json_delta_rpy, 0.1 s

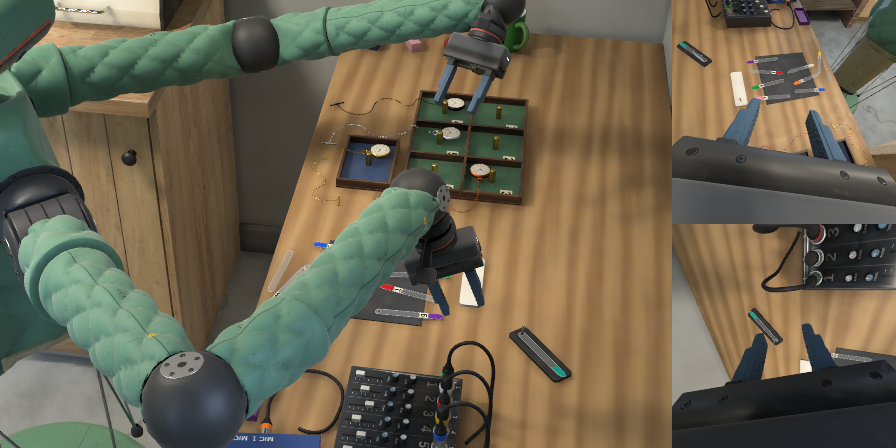R 611 -570 187, 30 -19 -93, -83 43 -36, 44. L 846 -174 252, -67 -39 -63, -49 87 -2, 58. Camera -140 -1602 1353, 36 69 -63, 89 -46 0

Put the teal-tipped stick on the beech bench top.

{"right": {"position": {"x": 5.1, "y": 0.1, "z": -2.5}, "rotation": {"roll": -0.8, "pitch": 0.8, "yaw": 0.6}}, "left": {"position": {"x": -1.6, "y": -0.9, "z": 0.1}, "rotation": {"roll": 0.2, "pitch": -0.2, "yaw": -1.1}}}
